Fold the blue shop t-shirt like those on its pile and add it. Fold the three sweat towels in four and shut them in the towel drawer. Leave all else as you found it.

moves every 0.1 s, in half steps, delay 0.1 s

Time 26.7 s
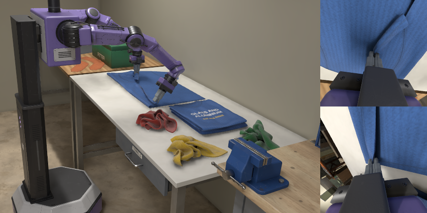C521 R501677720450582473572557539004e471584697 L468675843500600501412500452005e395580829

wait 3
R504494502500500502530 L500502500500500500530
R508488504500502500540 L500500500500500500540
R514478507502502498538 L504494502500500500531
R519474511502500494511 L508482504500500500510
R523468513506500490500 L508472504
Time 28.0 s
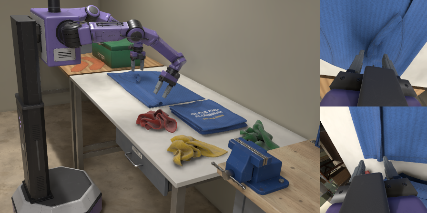C521 R507667724460589478578546542055e471573694 L469668843500600501412500452055e395576829

R510462506513500475500 L498460500
R510462506513500473500 L496460498
R508460506515502473500 L496458498
R508460506515500473500 L494458498
R506466504513500479500 L494464498
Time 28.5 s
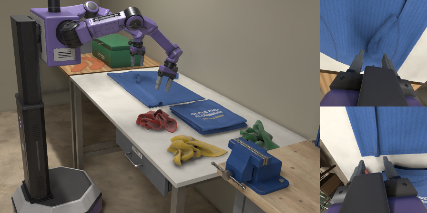C521 R509659725477597488585526545055e470557688 L468659843500600501412500452055e393570830

R504472504509500484500 L496472498
L498484498
hold
hold
hold
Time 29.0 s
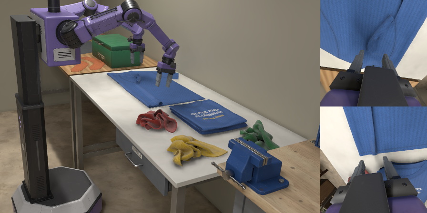C521 R510656725484598492587518546055e468552685 L468656843500600501412500452055e392567831

B503500499
B512500496
R502500500 L500500500 B526500493
B539500488
B550499485
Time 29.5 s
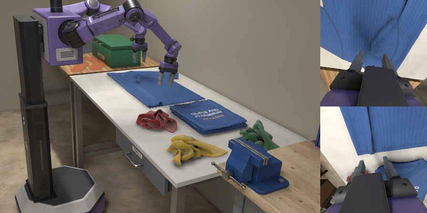C521 R517655727485599492588517545055e475552688 L477655845500600501411501453055e402567835

B558499482
B562499482
B562499483
B560499483
B554499485
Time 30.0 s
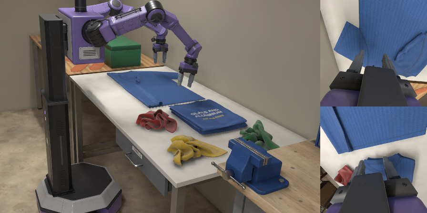C521 R546656731483598493590518539055e500552695 L513656852500600501409500459055e436567846

B545499487
B533500490
B520500495
hold
hold
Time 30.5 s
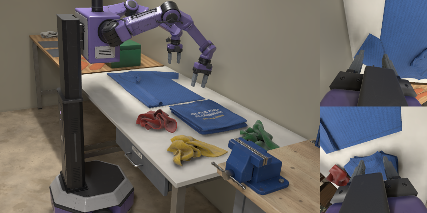C521 R560656733483598494591518536055e513552698 L531656855499600500407499462055e454567851

hold
hold
hold
R507506520502498498497 L506512508500508500497
R510508538502496494500 L505522516500516500500
